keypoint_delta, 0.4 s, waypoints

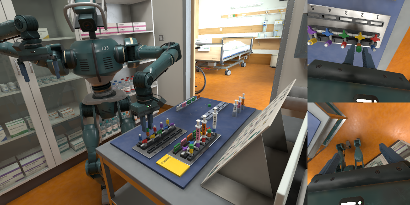R -483 153 754, 0 100 0, -97 0 -23, 110. L -54 382 674, 0 100 0, -77 0 -64, 22. Base. Camera 465, -3 37 93, 100 7 0

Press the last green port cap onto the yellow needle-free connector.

R500500500 L513482512499499500500499499 B500500500
